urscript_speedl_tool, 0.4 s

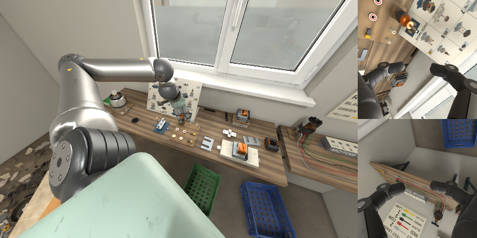R 640 530 -76, 61 76 21, -76 50 41, 38, tips 0 -29 129, 23 102 129, 0 27 131, -23 101 131. L 15 424 532, 23 77 60, -18 -57 80, 39, tips 0 29 129, 23 -102 130, 0 -27 131, -23 -103 129. Base. Head 45 46. Camera 682, 0 72 70, 100 0 0

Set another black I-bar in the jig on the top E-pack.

speedl(in_tool([0.001, -0.001, 0.001, 0.00, 0.00, 0.00]), a=5) # right
rq_move(179) # right
set_thumb([0.000, 0.000, 0.000]) # right
set_index([0.000, 0.000, 0.000]) # right
set_middle([0.000, 0.000, 0.000]) # right
set_ring([0.000, 0.000, 0.000]) # right
speedl(in_tool([-0.001, -0.001, -0.001, 0.00, 0.00, 0.00]), a=5) # left
rq_move(177) # left
set_thumb([0.000, 0.000, 0.000]) # left
set_index([0.000, 0.000, 0.000]) # left
set_middle([0.000, 0.000, 0.000]) # left
set_ring([0.000, 0.000, 0.000]) # left
set_base([-0.108, 0.253, 0.124])
set_head([0.00, 0.00])
